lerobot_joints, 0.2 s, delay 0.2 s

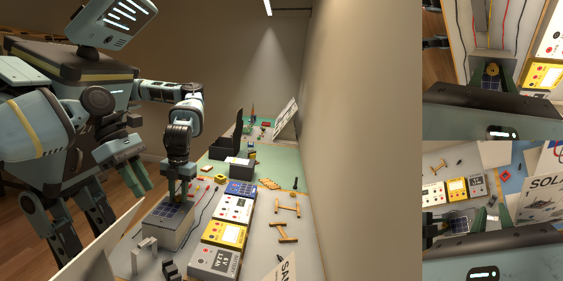R joints 82 66 -56 136 -123 91 62, 452 -292 243, 56 -4 -83, 0 -100 5, 27. L joints 110 1 -107 85 -88 73 165, 439 -63 97, 1 -1 -100, 99 -15 1, 35. Torso joints 463. Base. Camera 718 -717 505, -25 93 -29, 96 27 5
{"right_j1.pos": 81.6, "right_j2.pos": 65.9, "right_j3.pos": -55.7, "right_j4.pos": 136.3, "right_j5.pos": -123.3, "right_j6.pos": 91.3, "right_j7.pos": 61.6, "right_grip.pos": 24, "left_j1.pos": 109.6, "left_j2.pos": 0.6, "left_j3.pos": -107.1, "left_j4.pos": 84.7, "left_j5.pos": -88.5, "left_j6.pos": 72.7, "left_j7.pos": 165.2, "left_grip.pos": 31, "t1.pos": 462.8, "forward.pos": 0.0, "left.pos": 0.0, "turn_left.pos": 0.0}

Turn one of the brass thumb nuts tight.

{"right_j1.pos": 81.6, "right_j2.pos": 65.9, "right_j3.pos": -55.7, "right_j4.pos": 136.3, "right_j5.pos": -123.3, "right_j6.pos": 91.3, "right_j7.pos": 61.6, "right_grip.pos": 24, "left_j1.pos": 109.6, "left_j2.pos": 0.6, "left_j3.pos": -107.0, "left_j4.pos": 84.7, "left_j5.pos": -88.4, "left_j6.pos": 72.7, "left_j7.pos": 165.3, "left_grip.pos": 1, "t1.pos": 462.8, "forward.pos": 0.0, "left.pos": 0.0, "turn_left.pos": 0.0}
